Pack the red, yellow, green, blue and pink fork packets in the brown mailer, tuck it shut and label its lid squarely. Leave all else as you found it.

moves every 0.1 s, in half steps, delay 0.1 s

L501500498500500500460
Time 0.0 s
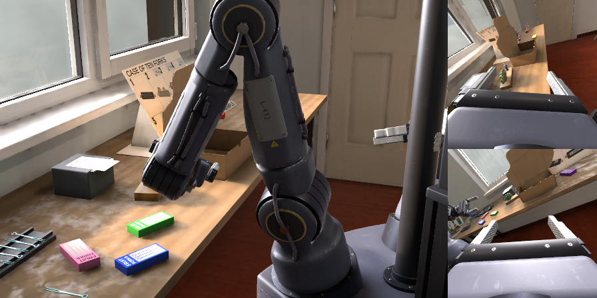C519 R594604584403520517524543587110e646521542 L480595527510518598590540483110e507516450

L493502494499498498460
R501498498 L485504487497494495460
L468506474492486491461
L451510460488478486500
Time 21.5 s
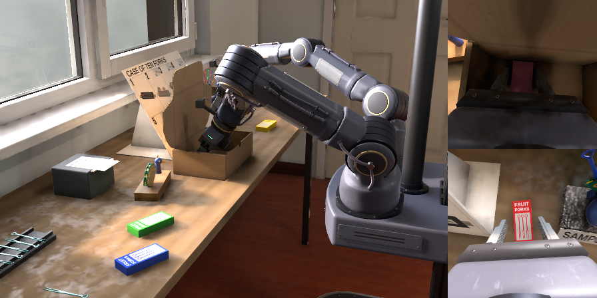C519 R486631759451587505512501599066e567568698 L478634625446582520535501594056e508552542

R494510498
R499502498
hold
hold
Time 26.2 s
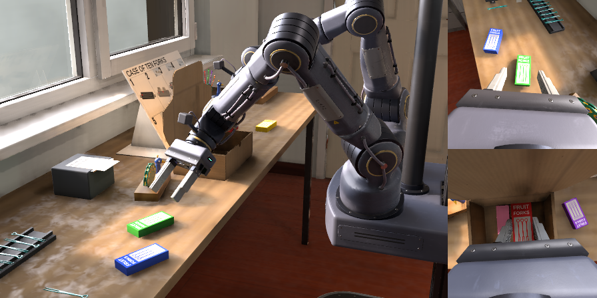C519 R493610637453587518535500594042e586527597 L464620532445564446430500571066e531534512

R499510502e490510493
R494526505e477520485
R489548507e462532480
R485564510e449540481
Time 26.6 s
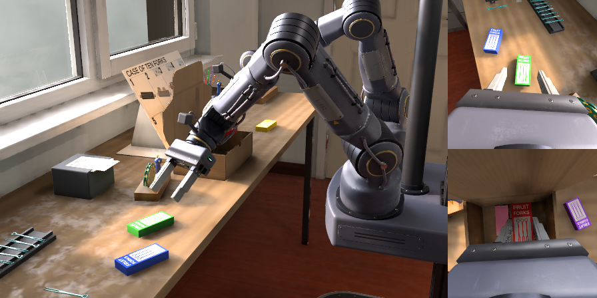C519 R492614638453587518535500594042e583529595 L464620532445564446430500571066e531534512

R485568510e450540485
R488564507e457530498
R493550504
R497540503500500500515
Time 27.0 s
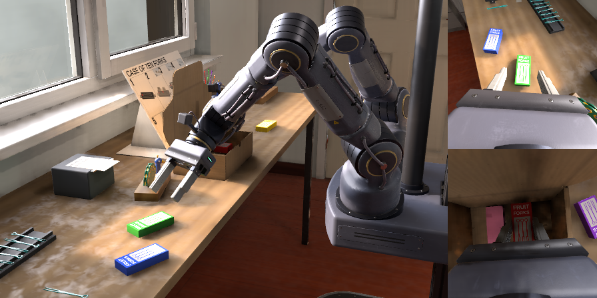C519 R489628639453587518535500594042e574537592 L464620532445564446430500571066e531534512

R499528502500500500514
R499518502
R502506501
hold
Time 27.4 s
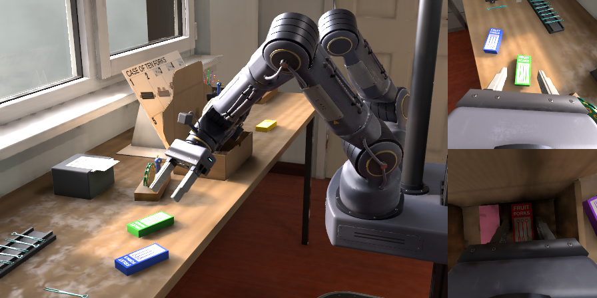C519 R488634640453587518535500594057e570538594 L464620532445564446430500571066e531534512

hold
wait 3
L492506493
L482518484
L465536469
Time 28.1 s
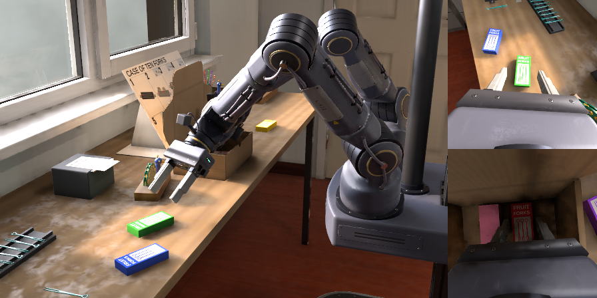C519 R488634640453587518535500594056e570538594 L463621531445564446430500571066e531534512

L456546460e468540482
L456548458
L464540466500500500469
L474528476
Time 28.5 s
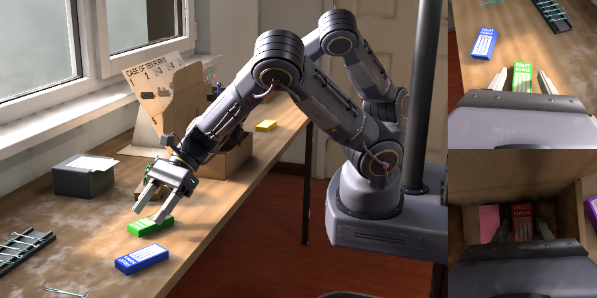C519 R488634639453587518535500594056e570538594 L454631523446564446430500571066e525541509

L484518483
L494508492
hold
hold
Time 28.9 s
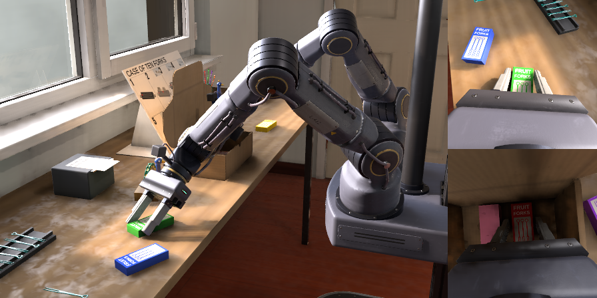C519 R488634640453587518535500594056e570538594 L451634520446564446430500571043e522545508

hold
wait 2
R504482501 L503484503
R509460498 L507468506
R521430494 L512444514500504500500
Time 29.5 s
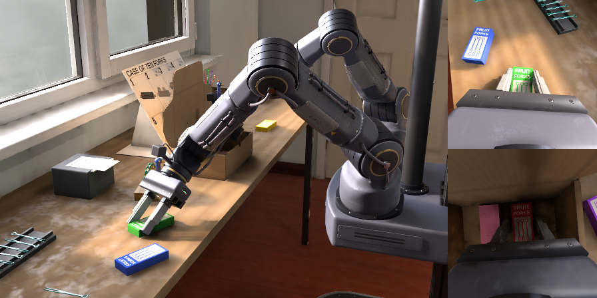C519 R488633640454587518535500594056e570538594 L451634520446564446430500571042e523544508

R534412491499500502510 L516426524500510500500
R543406496500502508500 L520418546500518500500
R545418509500506515500 L524424568500526500500
R548444535501510523500 L526436587500532500500
